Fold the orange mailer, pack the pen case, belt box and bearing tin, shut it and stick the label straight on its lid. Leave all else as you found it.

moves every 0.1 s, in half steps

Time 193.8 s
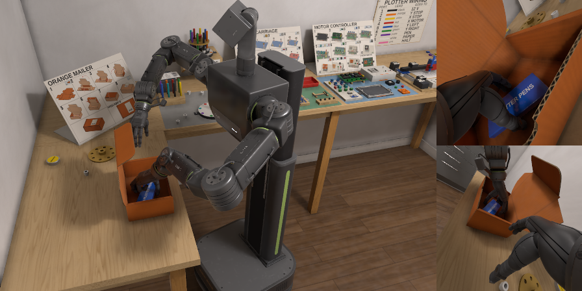C535 R424703549498599486481486403081t512490603i520589604m506589605r491534560l482531558e448645647 L435725496493600501599507487068t513501605i520420605m505421605r491467556l482467550e503664432

Rm500501500r500500497l501502490
Rr501500498l500501496
Rl500501497
R502494514503506497500t500503501i500497501m500497500r500500498l500501498 L502482499
R501484546507518489500r500500497 L502448499
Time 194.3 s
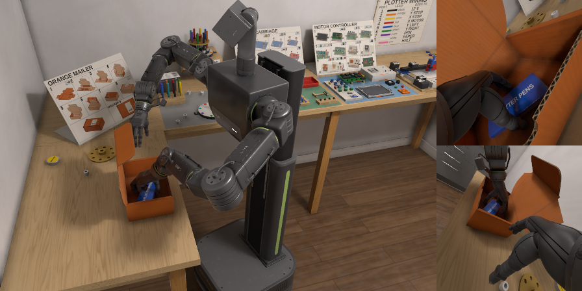C535 R424703549498599486481486403081t512490603i520589604m505589605r492534558l482533551e449645647 L435724496493600501599507487068t513501605i520420605m505421605r491467556l482467550e503664432

R498476578512530484500 L502414499
R499470596515538481500 L504396499e497434490
R499470602515540479500 L514398492
R497468603515540479500 L531414470500504500500
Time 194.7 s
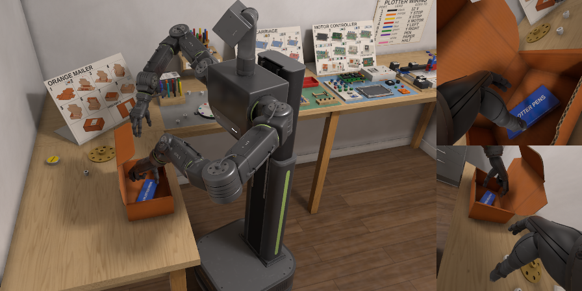C535 R424699564506600493461496408081t512492604i520587605m505587605r492534555l482533550e460632652 L435709496493600501599507487068t513501605i520420605m505421605r491467556l482467550e503654430

R496470606514540477500 L552440445501506502500
R497468607514540477500 L573468422501510504500
R498466611512540478500 L588490409501510504500e637486440
R497466616513540480500 L594500403501512504500e650488451
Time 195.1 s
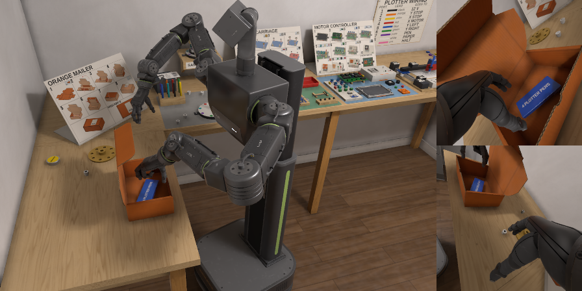C535 R423694583519598498440510420081t512492604i520587605m505587605r492534555l482533550e474621654 L445701485491600502598509482068t513501605i520420605m505421605r491467556l482467550e520649421

R497464622511540480500 L594504401501512504500e660488463
R494464627511542480500 L594504401501512504500
R495464631509542483500 L594506401501512504500
R494464633509540483500 L594506401501512504500
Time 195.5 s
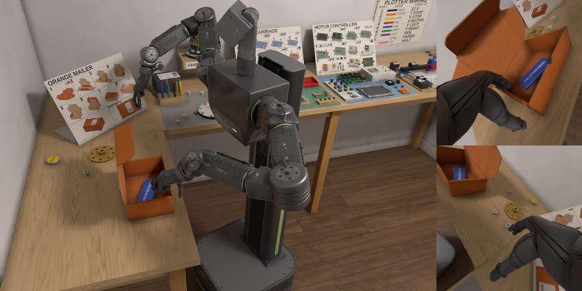C535 R422688604530595497425521438081t512492604i520587605m505587605r492534555l482533550e487616653 L461702468488599503596512475068t513501605i520420605m505421605r491467556l482467550e548647416

R494466635508538485500 L580504418501510504500
R493468638507538488500 L549502448
R491472638508536491500
R489474639507534496500 L505500494
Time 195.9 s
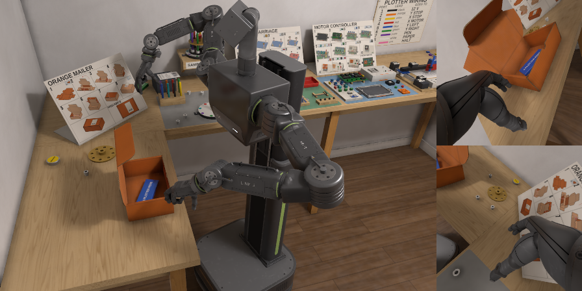C535 R421682627536593492414529457081t512492604i520587605m505587605r492534555l482533550e495614653 L471702457486599504595515471068t513501605i520420605m505421605r491467556l482467550e565648418

R489476637508532498500
R487482638508530500500
R485488638509530503500
R483492639510530505500 L502500499
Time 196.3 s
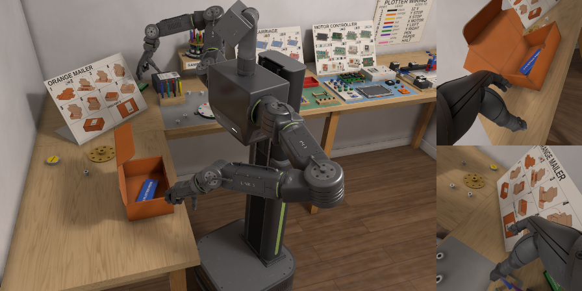C535 R419679650534593489408531475081t512492604i520587605m505587605r492534555l482533550e496615653 L471702457487599504595514471068t513501605i520420605m505421605r491467556l482467550e566648419

R478500638511528509500
R474510635512528511500
R468524631515528514500e465526510
R462536624517528516500
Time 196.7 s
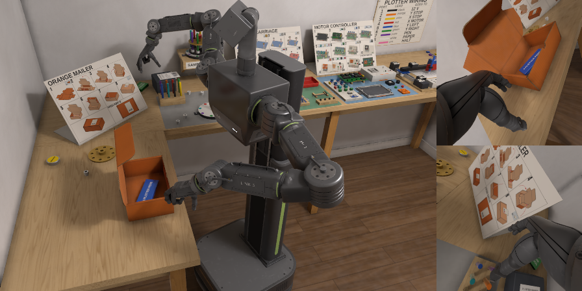C535 R414680673527596488404526493081t512492604i520587605m505587605r492534555l482533550e493620655 L471702457487599504595514471068t513501605i520420605m505421605r491467556l482467550e566648418

R457546615520526517500
R452554606520524519500
R449566596524522518500
R447576587527522519500
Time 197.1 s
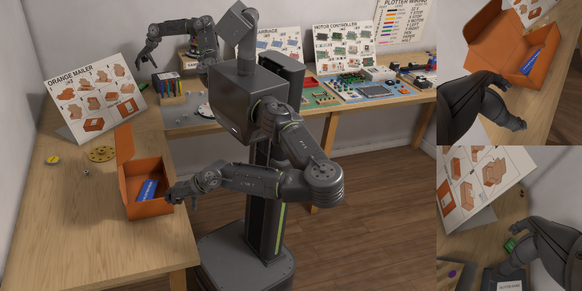C535 R406689693515599495402516510081t512492604i520587605m505587605r492534555l482533550e485627657 L471702457487599504595514471068t513501605i520420605m505421605r491467556l482467550e566648418

R444584579529520519500
R441586576530518518500
R441588574532516516500
R440590572536516514500
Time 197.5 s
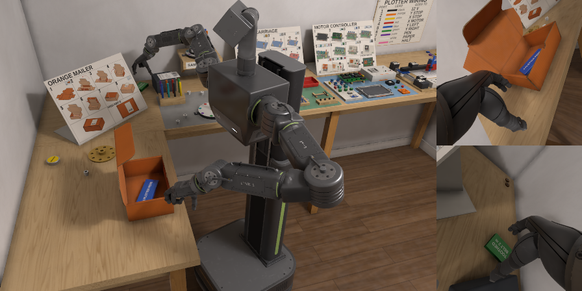C535 R396703707506599509403503523081t512492604i520587605m506587605r492534555l482533550e474638657 L471702457487599504595514471068t513501605i520420605m505421605r491467556l482467550e566648419

R449574561531514512500
R465544537523508508500
hold
hold
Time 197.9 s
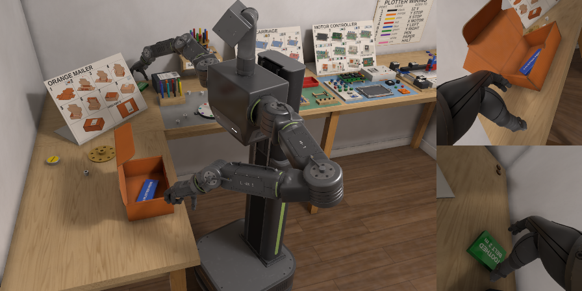C535 R389713715501598522404495529081t512492604i520587605m506587605r492534555l482533550e465646655 L470702457487599504595514471068t513501605i520420605m505421605r491467556l482467550e566648419

hold
hold
hold
hold
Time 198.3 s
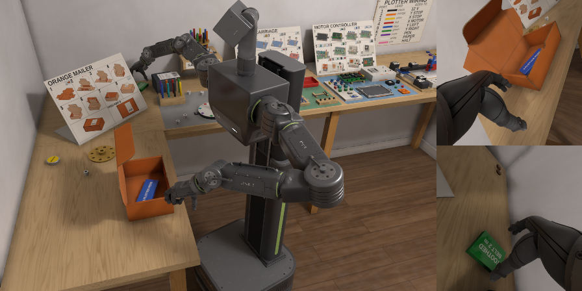C535 R389713715501597523404494529081t512492604i520587605m506587605r492534555l482533550e464646655 L471702457487599504595514471068t513501605i520420605m505421605r491467556l482467550e566648418

R501496498
hold
hold
hold
